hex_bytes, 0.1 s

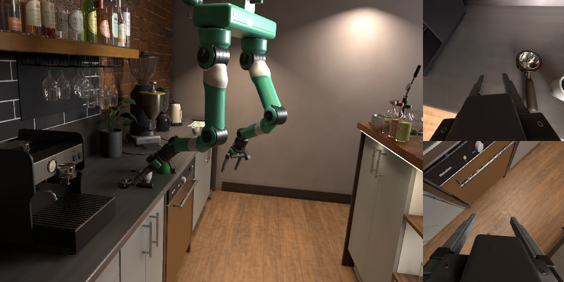R 128 559 1772, -23 90 36, 84 0 54, 80. L -312 525 1432, -71 70 -7, -10 0 100, 40. Base. Camera 1471, 1 22 97, 100 -5 0

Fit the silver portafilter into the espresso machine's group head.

80080080080080080000080080080080080080080081A7C079D
